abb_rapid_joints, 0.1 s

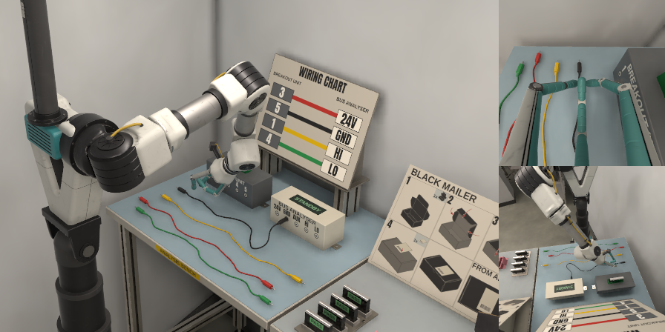R joints 104 0 -147 79 -147 -26 6, 537 164 898, -2 72 -69, 87 -32 -36, 23, tips 0 -15 199, 13 8 199, 20 -11 176. Torso joints 447. Camera -710 -1419 2122, 59 64 -49, 74 -67 1
MoveAbsJ [104.0,0.4,-147.0,79.3,-147.1,-25.7,5.6], vmax, fine, tool0;
g_MoveTo 22.6;
Set_thumb [0.0,-15.0,198.9];
Set_index [13.1,8.0,199.3];
Set_middle [19.7,-11.4,176.1];
Set_torso [447.3];

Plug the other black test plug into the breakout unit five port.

MoveAbsJ [102.3,-1.0,-146.4,77.1,-148.8,-26.2,6.5], vmax, fine, tool0;
g_MoveTo 23.2;
Set_thumb [0.0,-15.1,199.0];
Set_index [13.1,8.1,199.2];
Set_middle [19.4,-11.1,176.7];
